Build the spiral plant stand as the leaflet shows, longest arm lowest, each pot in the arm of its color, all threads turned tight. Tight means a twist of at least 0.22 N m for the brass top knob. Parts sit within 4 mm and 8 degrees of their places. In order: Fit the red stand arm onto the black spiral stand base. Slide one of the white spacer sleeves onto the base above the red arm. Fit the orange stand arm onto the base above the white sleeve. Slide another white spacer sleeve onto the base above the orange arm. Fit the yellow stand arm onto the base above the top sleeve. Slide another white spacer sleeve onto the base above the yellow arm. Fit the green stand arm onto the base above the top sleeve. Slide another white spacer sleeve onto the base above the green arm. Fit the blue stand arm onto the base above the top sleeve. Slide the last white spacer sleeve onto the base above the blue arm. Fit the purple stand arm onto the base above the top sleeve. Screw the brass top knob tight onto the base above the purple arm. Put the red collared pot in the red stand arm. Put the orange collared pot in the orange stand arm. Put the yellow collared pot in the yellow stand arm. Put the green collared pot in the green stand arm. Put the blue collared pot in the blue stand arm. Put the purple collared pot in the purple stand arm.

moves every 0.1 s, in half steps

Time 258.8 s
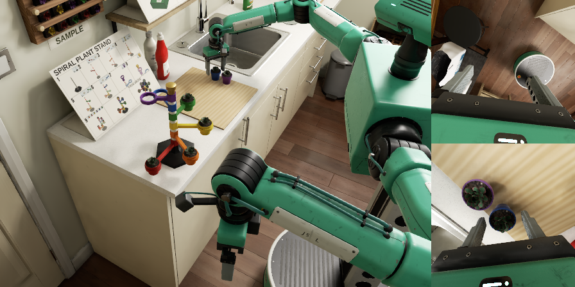C543 R512733618500600500413500450068e602653616 L520662346501600500518500598110e604625309

hold
R503498501
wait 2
R502498499
R502498499500500500479
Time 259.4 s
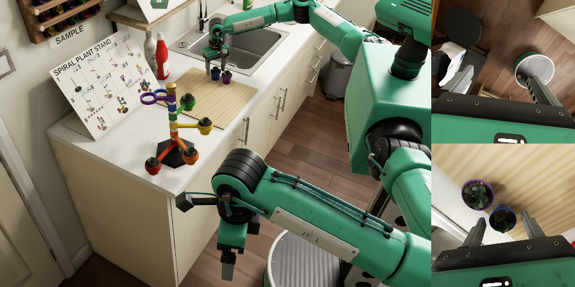C543 R512733618500600500413500450068e602653616 L520662346501600500518500598110e604625309

hold
hold
R502498499500500500497
R502488499
